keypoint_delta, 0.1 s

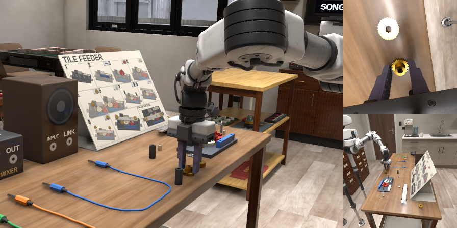R 62 351 970, 0 100 -1, 85 -1 -52, 30. Base. Camera 373, 1 22 98, 100 -5 0

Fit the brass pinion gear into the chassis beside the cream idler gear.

R500500499526501486475501516
